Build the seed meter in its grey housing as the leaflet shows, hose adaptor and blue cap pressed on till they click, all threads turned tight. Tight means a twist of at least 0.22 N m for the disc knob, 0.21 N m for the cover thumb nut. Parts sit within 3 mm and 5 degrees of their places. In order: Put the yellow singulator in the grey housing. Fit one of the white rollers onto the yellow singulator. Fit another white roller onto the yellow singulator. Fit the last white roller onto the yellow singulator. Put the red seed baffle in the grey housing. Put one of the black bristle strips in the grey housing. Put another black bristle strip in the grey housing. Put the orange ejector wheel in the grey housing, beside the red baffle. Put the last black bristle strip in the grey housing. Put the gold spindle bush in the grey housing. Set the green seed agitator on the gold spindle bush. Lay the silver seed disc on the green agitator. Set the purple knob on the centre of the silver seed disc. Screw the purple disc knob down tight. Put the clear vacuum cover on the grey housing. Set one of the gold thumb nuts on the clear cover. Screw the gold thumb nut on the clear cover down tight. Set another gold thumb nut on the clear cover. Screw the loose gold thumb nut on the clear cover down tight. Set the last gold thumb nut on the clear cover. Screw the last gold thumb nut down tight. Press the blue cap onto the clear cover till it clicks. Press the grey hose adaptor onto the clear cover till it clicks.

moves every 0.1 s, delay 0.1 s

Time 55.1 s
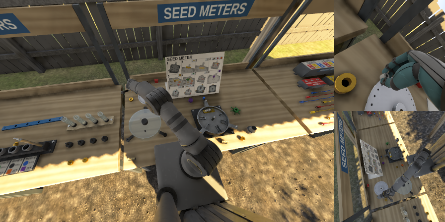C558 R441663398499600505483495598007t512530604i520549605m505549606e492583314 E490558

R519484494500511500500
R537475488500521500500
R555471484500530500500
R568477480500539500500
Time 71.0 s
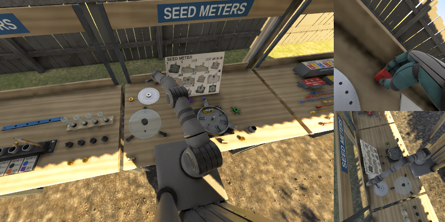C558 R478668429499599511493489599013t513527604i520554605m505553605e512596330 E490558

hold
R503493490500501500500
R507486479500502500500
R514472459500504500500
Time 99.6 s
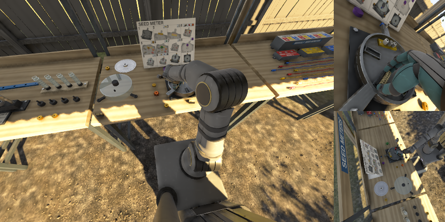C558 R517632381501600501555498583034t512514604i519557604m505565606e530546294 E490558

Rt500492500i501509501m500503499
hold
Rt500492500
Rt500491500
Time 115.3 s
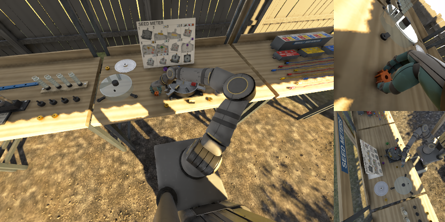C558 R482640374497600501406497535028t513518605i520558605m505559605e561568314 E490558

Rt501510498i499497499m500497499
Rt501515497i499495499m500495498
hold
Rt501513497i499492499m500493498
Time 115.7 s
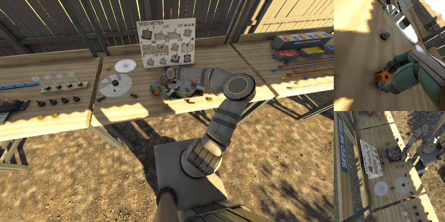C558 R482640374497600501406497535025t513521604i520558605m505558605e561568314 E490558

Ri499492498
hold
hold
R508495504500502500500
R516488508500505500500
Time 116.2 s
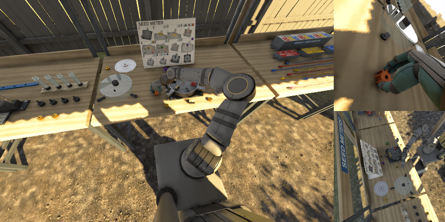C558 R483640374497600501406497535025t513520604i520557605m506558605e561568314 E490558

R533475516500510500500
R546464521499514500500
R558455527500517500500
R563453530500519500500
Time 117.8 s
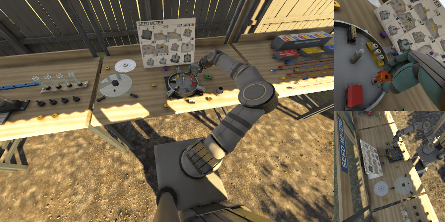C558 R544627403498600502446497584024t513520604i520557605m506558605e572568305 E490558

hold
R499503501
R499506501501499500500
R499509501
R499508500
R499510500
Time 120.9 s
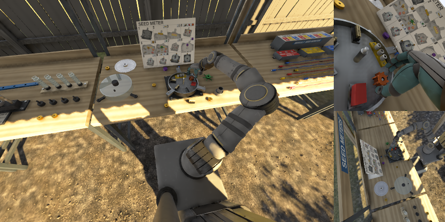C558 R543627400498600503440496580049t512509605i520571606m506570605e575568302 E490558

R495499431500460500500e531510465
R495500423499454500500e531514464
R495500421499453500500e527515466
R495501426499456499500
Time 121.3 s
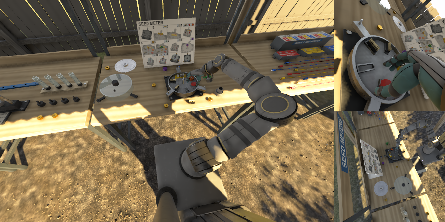C558 R541626377498600502411497545050t512508605i520571606m506571605e585571290 E490558

R495506441499465500500
R496511459499475500500
R498510478499486500500
hold
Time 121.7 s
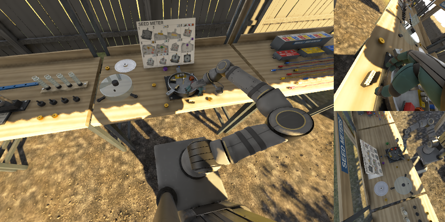C558 R540629358498600501400497507050t512508605i520571606m506571605e589574284 E490558

hold
hold
hold
hold
R500507500
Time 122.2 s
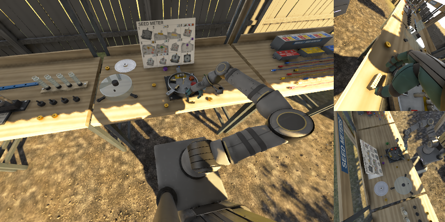C558 R540629356498600500400498504050t512508605i520571606m506571605e589574284 E490558

R500514501499501501500
R499520501
R499520501t500501500i500498500m500499500
R500515500t500504500i499499500m500498500
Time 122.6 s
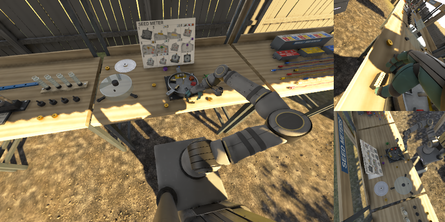C558 R540635356497600499400497505050t512508605i520571606m506571605e589576285 E490558

R500510500t500501500i500499500m500499500
Ri500499500
hold
hold
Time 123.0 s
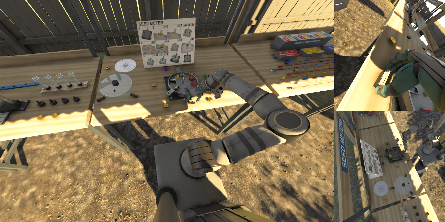C558 R540638356497600500400497505048t512510605i520570606m506570605e590577285 E490558

Rt500505500i500495500m500495500
hold
Ri500495500m500495500
Rt500504500i500495500m500494500
Rt500504500i500494500m500494500
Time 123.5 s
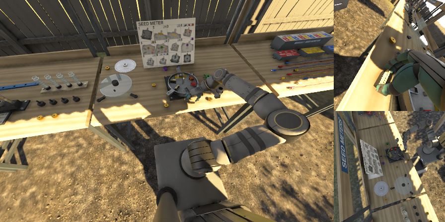C558 R540638356497600500400497505037t513514605i520564606m506564606e590577285 E490558

Rt500504500i500494500m500494500
Rt500501500i500499500m500499500
Rt501507499i499498499m500498499
Rt501512498i499496499m500496498
Rt501514497i499494498m499494497
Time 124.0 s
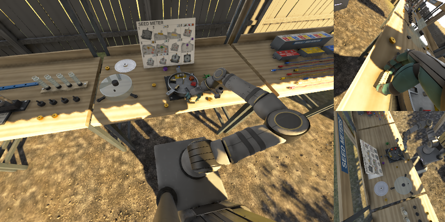C558 R540637356497600500400497505034t513515605i520561605m506562606e590577285 E490558

Ri499494499
Ri499493498m500493498
Ri499493499
hold
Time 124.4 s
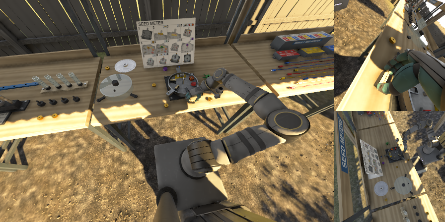C558 R540638356497600500400497505032t513516604i520561605m505561605e590577285 E490558

hold
R505495506500506500500
R511488512500514500500
R519475524500528500500
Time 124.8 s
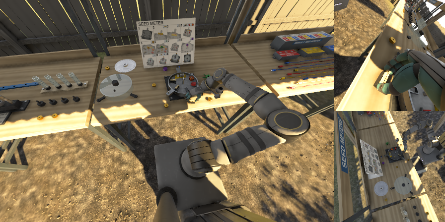C558 R540637357497600500400497506032t513516604i520561605m505561605e590577285 E490558

R522465533500540500500
R514461538500550500500
R501465537500555500500
R480477532501555500500
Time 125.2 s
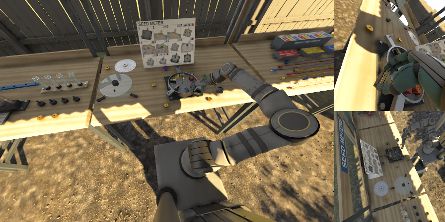C558 R546627366497600500411497546032t513516604i520561605m505561605e586569281 E490558

R466489526501552500500
R463502518501541500500
R471509511501529500500
R483509505501515500500
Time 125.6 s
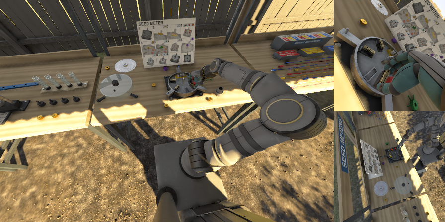C558 R538621376498600502454498589032t513516604i520561605m505561605e566551280 E490558

Rt499513498
hold
hold
hold
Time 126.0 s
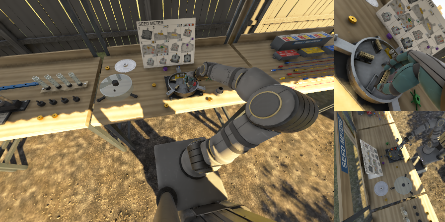C558 R534624377499600503466497594032t512516604i520560605m505561605e558547281 E490558

hold
R501505501500502500500
R501510501498503500500t502513498
R502513503491503504500
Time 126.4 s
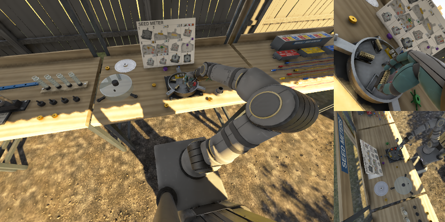C558 R534624377499600503466497594032t511516604i520560605m505561605e558547281 E490558

R503511505484502508500
R504509505484501508500
R502507503
R500504501
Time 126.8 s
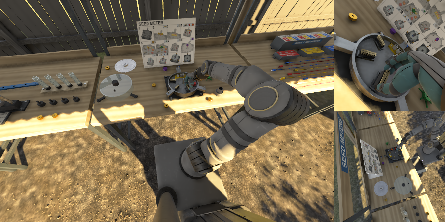C558 R535628378492599489469508595032t512516605i520560605m505561605e561550288 E490558

R500503500
R500502502
R500501502501500498500
R498501501504499493500
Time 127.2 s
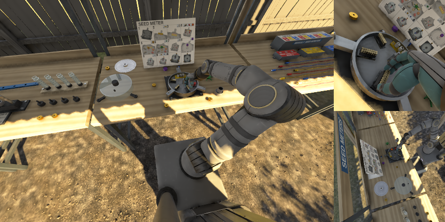C558 R535630378491599486469510594032t512516605i520560605m505561605e562551289 E490558

R496502499507499488500
R496503497510499491500
R498503496512500497500
R501504496510500501500
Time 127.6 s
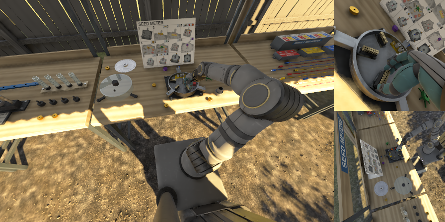C558 R534630378501600493469507595032t512515605i520560605m505560605e557548288 E490558

R501504497507500502500
Rt502514497m500494499
R500502500
hold
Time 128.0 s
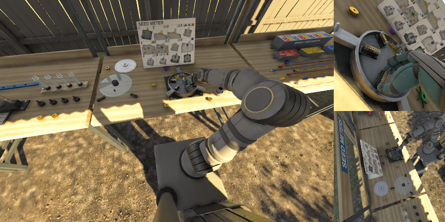C558 R534631377499600503469497595032t512516605i520560605m505561605e557547285 E490558

hold
hold
Rt501507499i499497499m500497499
Rt500500501i500499500m500499500
Rt500499500i500501500m500501500
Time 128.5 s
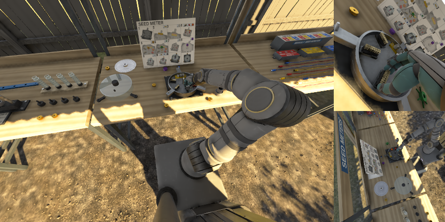C558 R534632378499600503469497595033t512515605i520561605m505561605e557548285 E490558

Rt500499500i500502500m500502500
Rt500498500i500502500m500503500
Rt500497500i500503500m500503500
Rt501494500i500507500m500506500
Rt501493500i500505500m500504500
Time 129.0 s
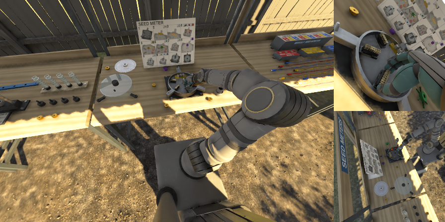C558 R534632378499600503469497595037t512514605i520564605m505565606e557548285 E490558

Rt501492500
hold
Rt501492500
Rt502491500
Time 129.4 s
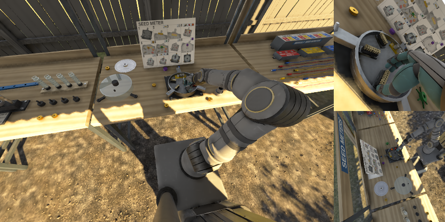C558 R534632378499600503469497595042t512513604i520568605m505568606e557548285 E490558

R501496499
R501489499t502490500
R501484499
R500483500t500499500m500499500
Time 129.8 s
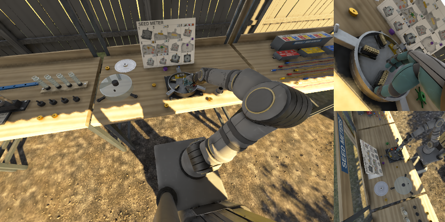C558 R534629377499600503469497595051t514505605i520568605m505568606e557547283 E490558

R499487501t499505500
Rt499506500
R500497500t499505500
hold
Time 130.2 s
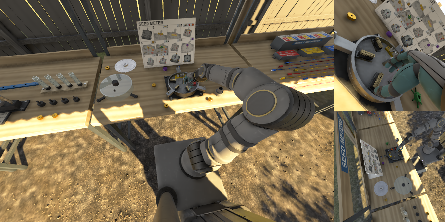C558 R534626378499600503469497595046t513510605i520568605m505567606e556546282 E490558

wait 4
R501500501
hold
hold
R500500501
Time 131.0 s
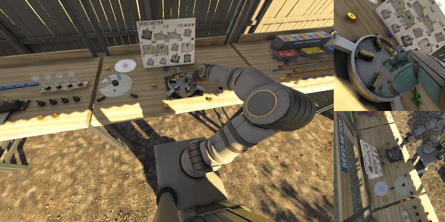C558 R534626377499600503469497595044t513511605i520568605m505567606e556546282 E490558

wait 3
R500496500e504498500
R500489500e504491500
R501480501e503482500
R501472501e500475499
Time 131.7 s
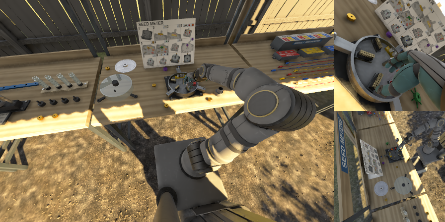C558 R534625377499600503469497595044t513511605i520568605m505567606e557547282 E490558

R500468501e499473498
R500469500e499473498
R500471500e499474499
R500474500e500474500
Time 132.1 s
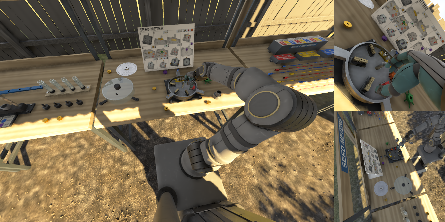C558 R534624378499600503469497595044t513511605i520568605m505567606e557545281 E490558

R500476500e500474501
R500475500e500474501
R500474500e500474500
R500474501e500474501
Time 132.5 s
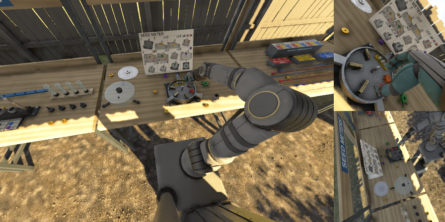C558 R534624377499600503469497595044t513511605i520568605m505567606e557545281 E490558

R501477501e501474502
R501484501e501478503
hold
hold
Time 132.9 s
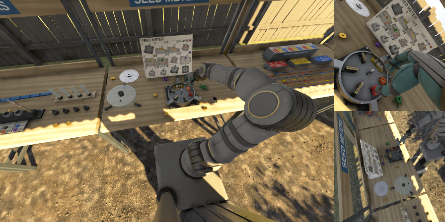C558 R534625378499600503469497595044t513511605i520568605m505567606e557547282 E490558

hold
hold
hold
B501501500
B506506500
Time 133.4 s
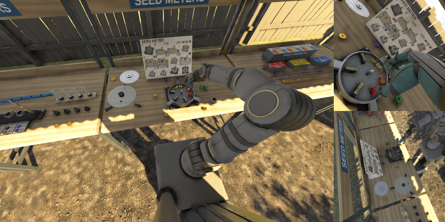C558 R534626378499600503469497595044t513511605i520568605m505567606e557547282 E490558

B514513500
B524522500
B533530500
B540538500
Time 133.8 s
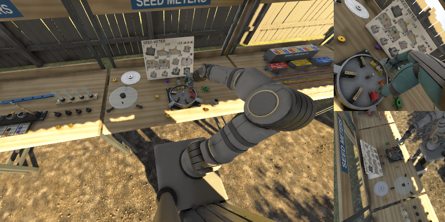C558 R534625378499600503469497595044t513511605i520568605m505567606e555547284 E490558

B546543499
B550547499
B553549499
B553549500
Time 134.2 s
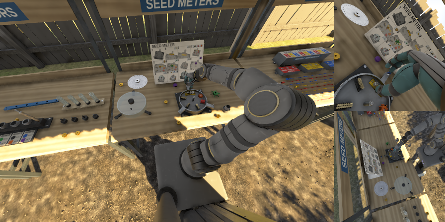C558 R534625378499600503469497595044t513511605i520568605m505567606e557547282 E490558

B551547500
B547544500
B542540499
B535533499
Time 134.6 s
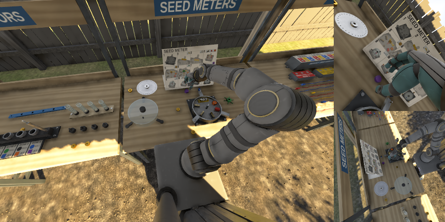C558 R534626378499600503469497595044t513511605i520568605m505567606e555547283 E490558

B527525500
B518517500
hold
hold
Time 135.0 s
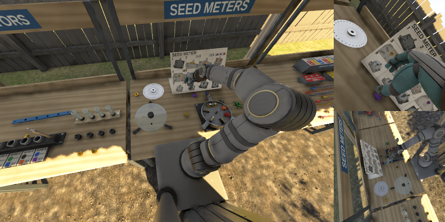C558 R535626377499600503469497595044t513511605i520568605m505567606e558547282 E490558

hold
hold
R499500501
hold
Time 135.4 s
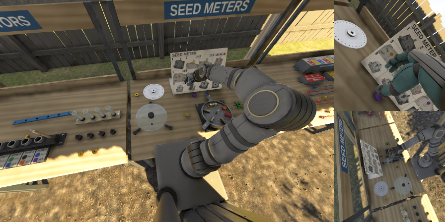C558 R534626378499600503469497595044t513511605i520568605m505567606e557547282 E490558

hold
R493502502500499500500
R482505504500497500500
R464510507500494500500
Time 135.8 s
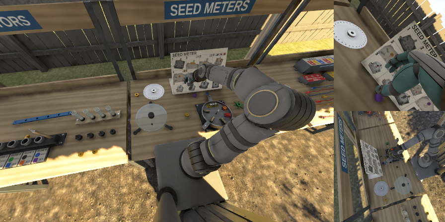C558 R532626378499600503468497595044t513511605i520568605m505567606e557547283 E490558

R448514510500491500500
R435521513500489500500
R428526514500488500500
R426530514500487500500
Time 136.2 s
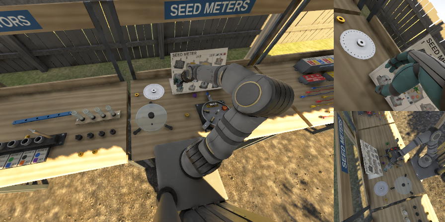C558 R513633382499600502457498590044t513511605i520568605m505567606e551549294 E490558

R425532514501487501500
R425533514501487501500
R425533514501487501500
R425533513500487500500
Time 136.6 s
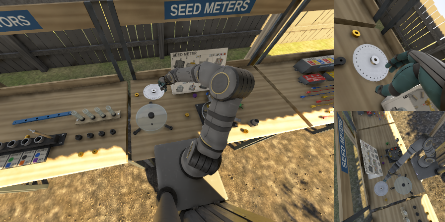C558 R487644387498600502444497583044t513511605i520568605m505567606e541556310 E490558

R425533513500487500500
R425532514500487500500
R426530514501488501500
R428526514501488501500
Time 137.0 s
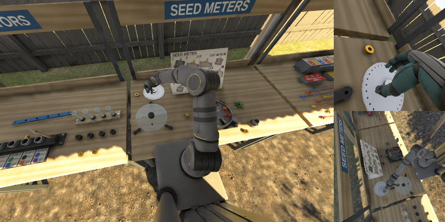C558 R461655392499600501432498573044t513511605i520568605m505567606e527570323 E490558

R433521512501489501500
R448515510500491501500
R464510507500494501500
R483504504
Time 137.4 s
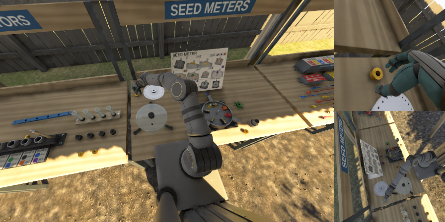C558 R443661395498600501424498565044t513511605i520568605m505567606e518583328 E490558

R493501501
hold
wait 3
R501498500
hold
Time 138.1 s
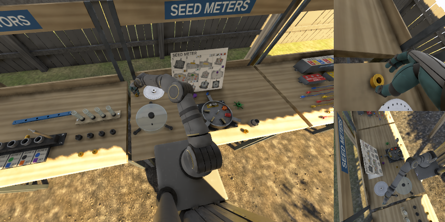C558 R440662396498600502423497564044t513511605i520568605m505567606e515587329 E490558

R501498500
hold
hold
R502506501
R502513501501500500500
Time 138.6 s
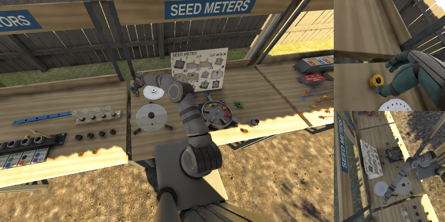C558 R440662396498600502423497564044t513511605i520568605m505567606e515587329 E490558

R502519501
R501519500t500502500i500498500m500498500
R501515500t500504500i499498500
R501510500t500502500
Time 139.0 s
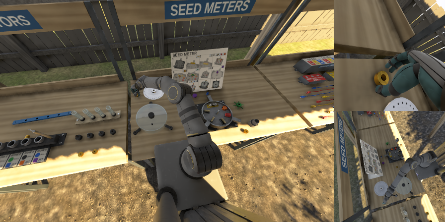C558 R440669396498600502423497564042t513512605i520567605m505566606e514590329 E490558

Rt500504499i500497499m500497499
Rt500499500i500499500m500500499
Rt500499500m500501500
Rt500504500i500496500m500496500
Ri500495500
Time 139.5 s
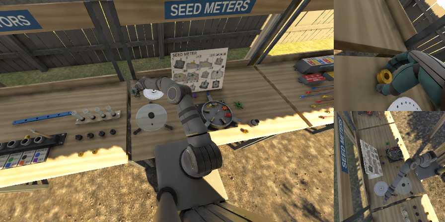C558 R440670396498600502423497564039t513514604i520565605m505565605e514591329 E490558

Ri500495500
Rt500504500i500495500m500495500
Ri500495500
Rt499503500i500495500m500496500
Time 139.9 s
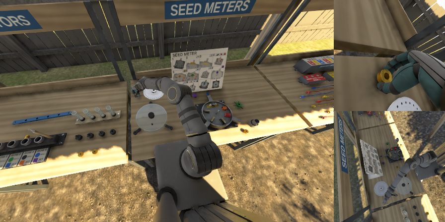C558 R440670396498600502423497564029t513519604i520560605m505560605e514591329 E490558

Rt500501500i500499500m500499500
Rt500508498i499497499m500497499
Rt501515496i499495498m500495498
Rt501516496i499493498m500493498
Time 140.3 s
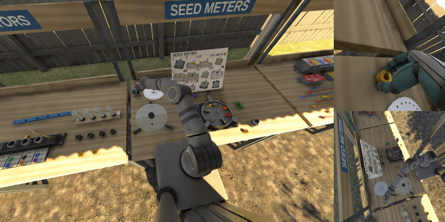C558 R440670396498600502423497564026t513519604i520558605m505558605e514591329 E490558

Rt501516496i499492498m500492497
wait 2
R502498500
R506496499500499500500
R518492495500498500500e520487502
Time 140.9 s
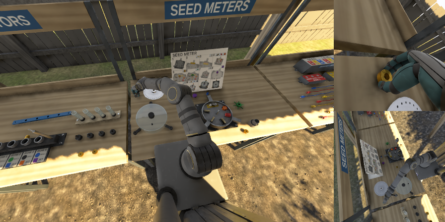C558 R440670396498600502423497564024t513521604i520557605m505557605e514591329 E490558

R533488490500496500500
R553484484500495500500
R567480480500493500500
R577476477500492500500
